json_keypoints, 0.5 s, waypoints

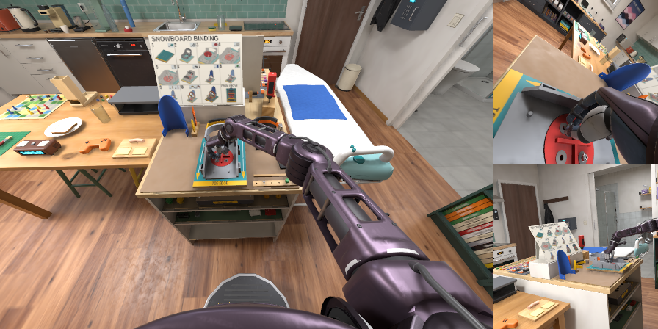R 590 127 67, 0 -1 -100, 39 92 -1, 4, tips 13 31 105, 20 48 105, 5 47 106, -8 34 53, -18 34 47. Base. Head 0 50. Camera 129 -1 572, 64 0 -77, 0 -100 0
{"arm": {"points": [589.6, 127.9, 187.0, 585.0, 116.2, 67.1, 594.1, 138.0, 67.0], "thumb": [12.8, 31.2, 105.1], "index": [19.8, 47.9, 105.3], "middle": [5.5, 47.1, 105.8], "ring": [-8.1, 33.7, 52.5], "little": [-18.1, 33.8, 46.6]}, "base": [0.0, 0.0, 0.000], "head": [0.004, 0.878]}

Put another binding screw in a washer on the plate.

{"arm": {"points": [590.0, 127.2, 179.7, 585.8, 117.8, 59.8, 593.4, 136.3, 59.7], "thumb": [12.8, 36.6, 103.7], "index": [20.2, 46.8, 105.4], "middle": [5.3, 43.6, 104.4], "ring": [-8.1, 33.8, 53.3], "little": [-18.0, 33.8, 46.5]}, "base": [0.1, 0.0, 0.000], "head": [-0.008, 0.878]}
